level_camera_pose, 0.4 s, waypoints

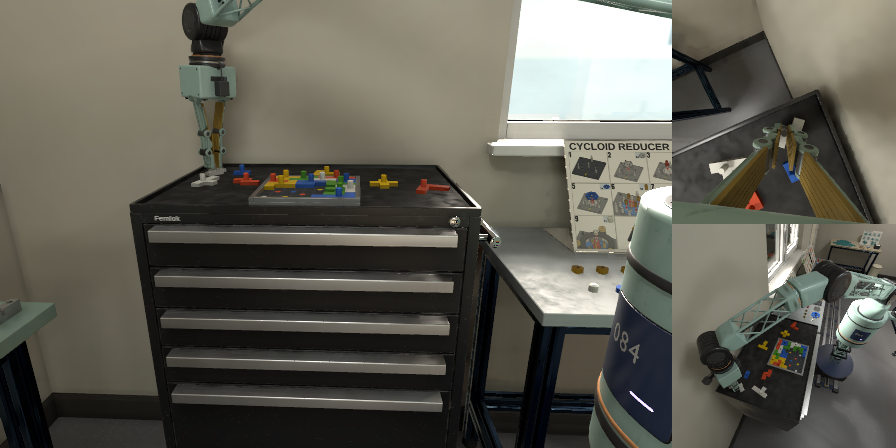R -336 195 1166, -4 100 3, 57 0 82, 11. Base. Camera 232, 0 31 95, 100 0 0
R416549542496600503557500582011 B500500500

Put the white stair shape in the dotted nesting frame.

R418540539495600503551500586000
